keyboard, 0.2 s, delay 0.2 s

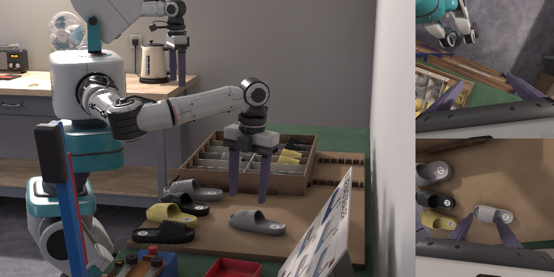R 92 526 1449, -5 100 4, 86 7 -51, 68. L -116 376 2269, 0 100 0, -28 0 96, 128. Base. Camera 626, 0 26 97, 100 1 0

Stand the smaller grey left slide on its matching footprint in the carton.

-
